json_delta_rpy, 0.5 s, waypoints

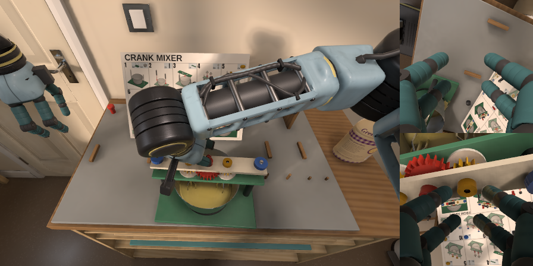R 378 23 1066, 43 -11 -90, 27 96 1, 31, tips 18 -23 132, 19 24 131, -19 16 129, -19 -14 129. L 419 325 1124, 0 0 -100, 94 34 0, 38, tips 19 27 131, 19 -27 131, -19 -27 131, -19 27 131. Base. Head 0 50. Camera 130 2 1429, 64 0 -77, 0 -100 0

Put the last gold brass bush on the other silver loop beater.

{"right": {"position": {"x": -0.1, "y": -0.1, "z": -0.3}, "grip": 0.33, "thumb": {"thumb_x": 0.5, "thumb_y": -4.4, "thumb_z": -0.5}, "index": {"index_x": 0.0, "index_y": 0.8, "index_z": -0.1}, "middle": {"middle_x": 0.0, "middle_y": 9.4, "middle_z": 1.4}, "ring": {"ring_x": 0.0, "ring_y": -10.6, "ring_z": 2.4}}, "left": {"position": {"x": -0.1, "y": -0.1, "z": 0.1}, "index": {"index_x": 0.0, "index_y": 0.1, "index_z": 0.1}, "middle": {"middle_x": 0.0, "middle_y": -0.4, "middle_z": -0.5}, "ring": {"ring_x": 0.0, "ring_y": 0.4, "ring_z": 0.1}}, "base": {"forward": 0.0, "left": 0.1, "turn_left": 0.0}}
